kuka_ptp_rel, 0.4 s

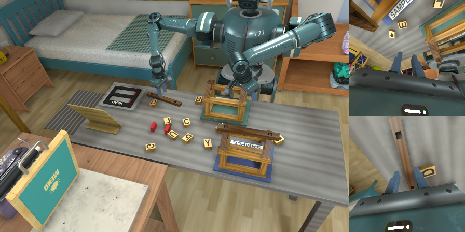R joints 82 103 -101 128 -100 75 126, 267 -422 60, 0 0 -100, 99 -16 0, 38. L joints 128 12 -121 89 -46 96 13, 405 93 264, -26 28 -92, -73 -68 0, 25. Torso joints 433. Base. Camera 1253 183 1001, -62 -35 -70, -38 92 -12

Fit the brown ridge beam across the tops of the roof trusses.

R: PTP_REL {A1 -1.79, A2 -1.21, A3 -1.93, A4 -1.30, A5 -1.91, A6 -3.26, A7 0.48}
